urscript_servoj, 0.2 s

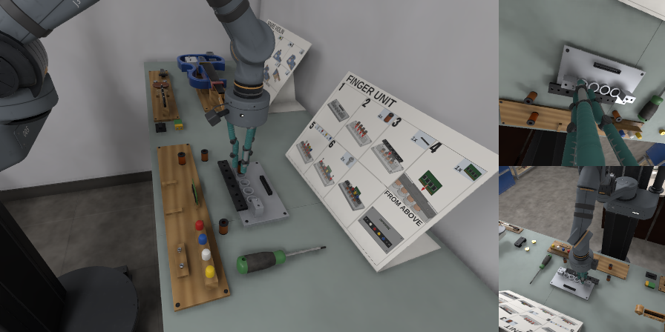R joints 31 -39 46 98 -11 42 -64, 586 -30 60, 0 0 -100, 87 -49 0, 20. Torso joints 820. Base. Camera 405 -547 493, 29 73 -62, 95 -30 8
servoj([0.5433, -0.6755, 0.7962, 1.7133, -0.1962, 0.7398, -1.1151])
rq_move(216)
set_torso([0.820])
set_base([0.000, 0.000, 0.0000])

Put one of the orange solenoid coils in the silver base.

servoj([0.5428, -0.6723, 0.8094, 1.7064, -0.1941, 0.7325, -1.1157])
rq_move(232)
